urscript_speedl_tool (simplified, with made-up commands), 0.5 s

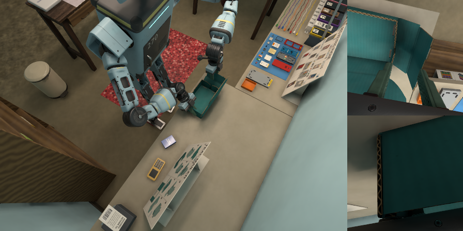R 107 1092 496, 54 74 -40, 59 1 81, 9. L 224 982 701, 18 98 -1, 58 -10 81, 44. Base. Camera 1120, -2 92 40, 100 3 0

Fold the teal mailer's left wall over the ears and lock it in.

right: speedl(in_tool([0.000, 0.000, 0.000, 0.00, 0.00, 0.00]), a=5)
right: rq_move(255)
left: speedl(in_tool([0.004, 0.145, 0.091, 1.00, 0.15, -0.09]), a=5)
left: rq_move(152)
set_base([0.000, 0.000, 0.000])
